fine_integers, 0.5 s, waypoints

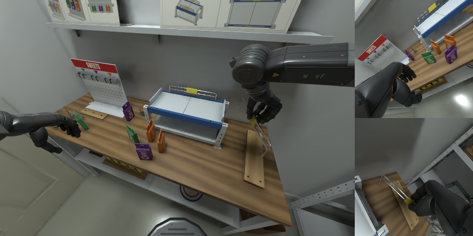R 459 -283 224, 0 -1 -100, 11 -99 1, 2, tips 15 38 125, 21 56 127, 4 53 125, -13 49 122, -28 50 110. L 352 351 211, 0 0 -100, -97 26 0, 46, tips 15 -17 124, 21 -77 125, 4 -77 125, -12 -78 122, -27 -80 109. Base. Head 0 37. Camera 129 1 522, 73 0 -68, 0 -100 0
45904,-28254,22441,31252,1800,47,153,1520,3797,12503,2063,5551,12652,365,5349,12457,-1310,4920,12210,-2767,5045,10957,35238,35128,21116,19154,-24897,78,4551,1486,-1663,12431,2080,-7704,12529,412,-7725,12525,-1240,-7765,12180,-2722,-7965,10900,0,0,0,2,6499

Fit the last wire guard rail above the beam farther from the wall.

48753,-18659,28996,29899,9162,141,29,1628,5173,12003,2007,4557,12308,378,5274,12446,-1221,4686,12139,-2760,5041,10957,35184,35161,21076,19155,-24898,83,4558,1494,-1645,12431,2077,-7709,12527,415,-7730,12522,-1237,-7770,12176,-2728,-7980,10899,0,8,2,-1,6488
